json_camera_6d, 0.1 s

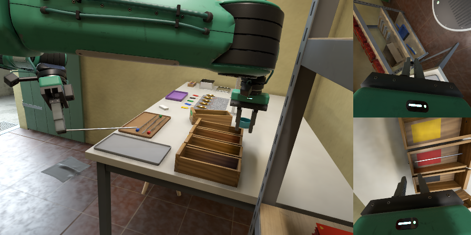R 223 34 740, -7 94 34, -95 -17 27, 32. L -295 27 568, 28 93 -24, -29 32 90, 11. Camera 358, 9 -93 -36
{"right": {"position": [0.223, 0.034, 0.740], "rotation": [-0.308, 0.307, -0.901, -0.949, -0.170, 0.266], "gripper": 0.032}, "left": {"position": [-0.295, 0.027, 0.568], "rotation": [-0.915, 0.186, -0.359, -0.289, 0.319, 0.903], "gripper": 0.011}}

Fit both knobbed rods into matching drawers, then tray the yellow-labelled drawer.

{"right": {"position": [0.231, 0.027, 0.765], "rotation": [-0.308, 0.311, -0.899, -0.948, -0.183, 0.261], "gripper": 0.032}, "left": {"position": [-0.295, 0.027, 0.568], "rotation": [-0.915, 0.187, -0.359, -0.289, 0.320, 0.902], "gripper": 0.000}}
